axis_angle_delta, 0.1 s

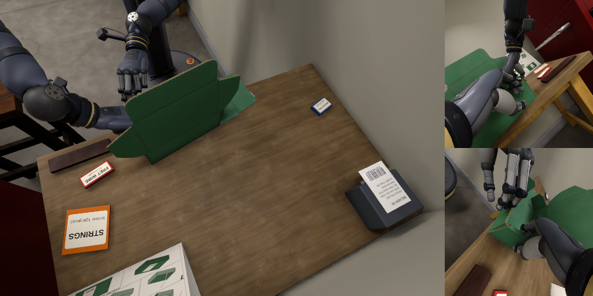R 608 -256 40, 27 1 -96, -4 100 0, 3, tips 15 39 124, 24 57 124, 6 58 123, -10 43 54, -23 42 51. L 500 -222 56, 59 -31 -74, -66 35 -67, 21, tips 15 -29 124, 23 -64 126, 6 -65 125, -10 -41 66, -21 -39 59. Base. Camera 957 -207 631, -32 23 -92, 48 87 5

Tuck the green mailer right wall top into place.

right position: -0.3 -0.1 -1.4; rotation: -0.05 1.00 -0.02 1.4; gripper: 0.0; thumb: 0.4 2.8 -1.4; index: -0.3 -0.9 -0.4; middle: 0.0 -0.8 -0.3; ring: 0.0 0.0 0.1; little: 0.0 0.0 0.0
left position: 0.7 -0.1 -0.2; rotation: 0.31 0.94 0.12 0.2; gripper: 2.1; thumb: 0.0 0.0 0.0; index: 0.0 0.0 0.0; middle: 0.0 0.0 0.0; ring: 0.0 0.0 0.1; little: 0.0 0.0 0.0
base: 0.0 0.0 0.0
